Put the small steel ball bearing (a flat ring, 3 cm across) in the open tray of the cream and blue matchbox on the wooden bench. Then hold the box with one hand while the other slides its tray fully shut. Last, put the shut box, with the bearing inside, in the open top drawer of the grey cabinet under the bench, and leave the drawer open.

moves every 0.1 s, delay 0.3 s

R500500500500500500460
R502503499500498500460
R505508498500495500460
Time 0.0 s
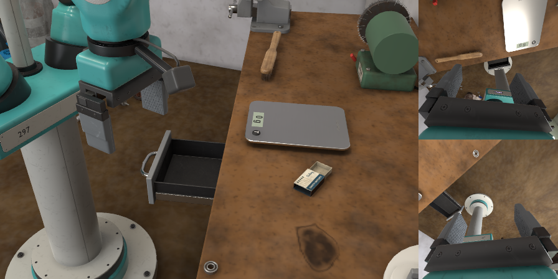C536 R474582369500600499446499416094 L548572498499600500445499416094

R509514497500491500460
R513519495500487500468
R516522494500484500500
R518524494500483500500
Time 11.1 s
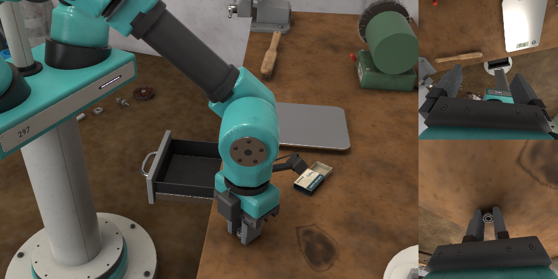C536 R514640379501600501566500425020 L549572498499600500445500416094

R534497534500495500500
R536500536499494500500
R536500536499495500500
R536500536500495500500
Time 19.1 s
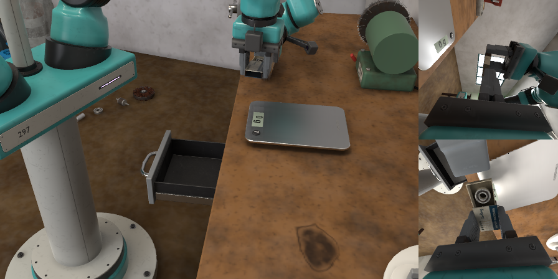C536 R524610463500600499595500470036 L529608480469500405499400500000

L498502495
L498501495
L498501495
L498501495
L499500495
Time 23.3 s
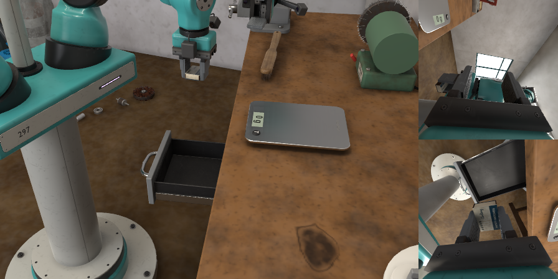C536 R490633500500600499595500470036 L527594508472500404500400500060

R500553499
R501550500
R501551500
R500552500
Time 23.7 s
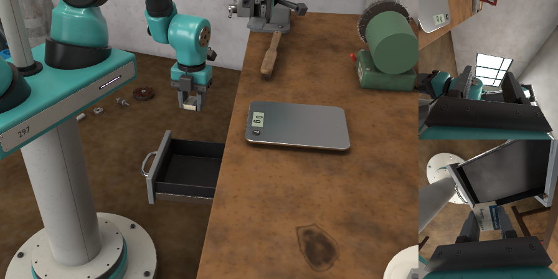C536 R488656502500600499595500470036 L527594508472500404500400500060

R501553500501500500500
R502553499
R502553499
R502550499
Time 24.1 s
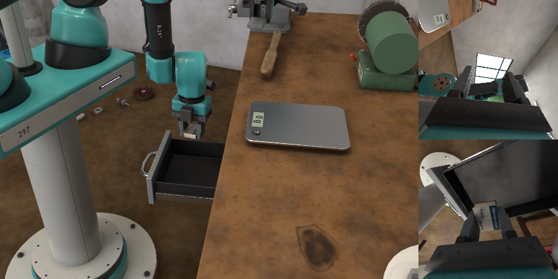C536 R488679502500600499595500470036 L527594508472500404500400500060

R502541499
R502529499
R502518499
R501510499
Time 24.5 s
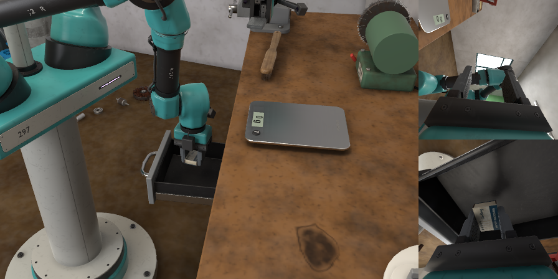C536 R488702502499600500595501470036 L527594508472500404500400500060

R501504500
hold
hold
R500500499
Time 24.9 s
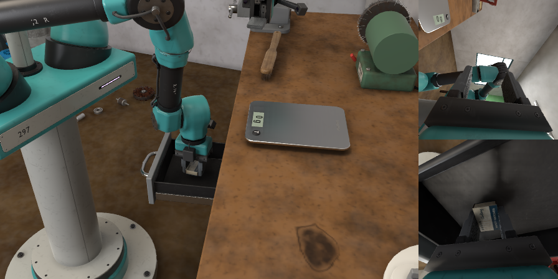C536 R488709502500600500595500470036 L527594508472500404500400500060

R500502499
R500504500
R500505500
R500506500
R500506500
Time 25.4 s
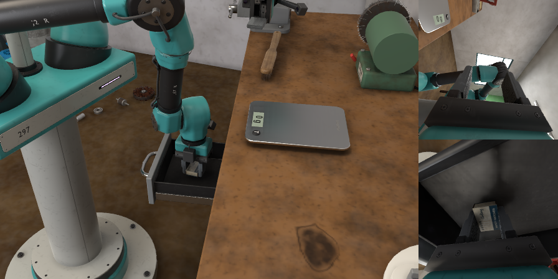C536 R488710502500600500595500470036 L527594508472500404500400500060

R500505500
R501504500
R500504500
R500504500
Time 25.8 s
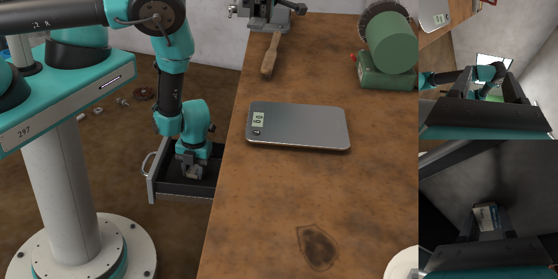C536 R488712502500600500595500470036 L527594508472500404500400500060

R500500500
hold
hold
hold
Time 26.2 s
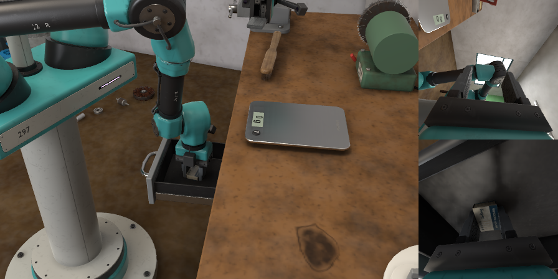C536 R489713502500600500595500470036 L527594508472500404500400500060

hold
hold
R500500500500500500510
hold
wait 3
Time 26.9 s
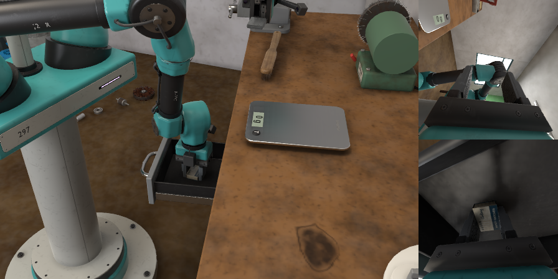C536 R489713502500600500595500470037 L527594508472500404500400500060

R500494500
R500486500500500500523
R500475500
R500464500
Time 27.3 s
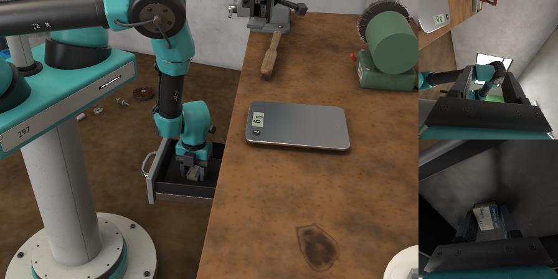C536 R489713502500600500595500470046 L527594508472500404500400500060

R500454500
R499448500
R499446500
R500445500
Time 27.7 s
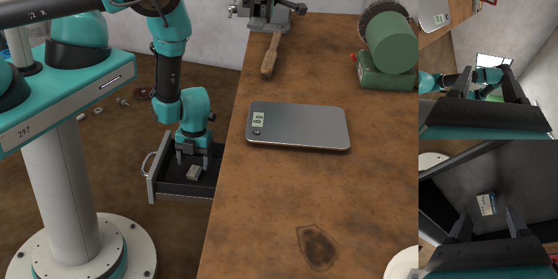C536 R489700502500600500595500470069 L527594508472500404500400500060

R500452500
R499460500
R499473500
R499484500
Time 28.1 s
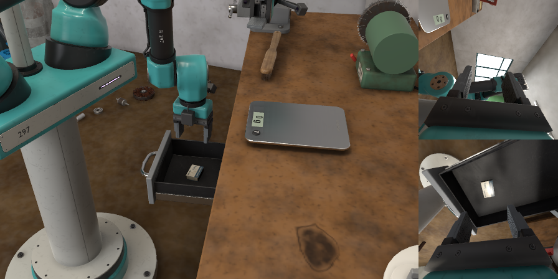C536 R489676502500600500595500470069 L527594508472500404500400500060

R500494500
R500498500
hold
hold
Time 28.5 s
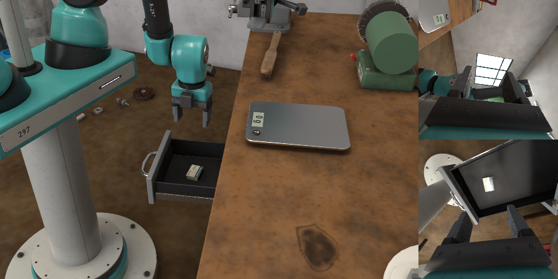C536 R488665502500600500595500470069 L527594508472500404500400500060

hold
hold
hold
hold
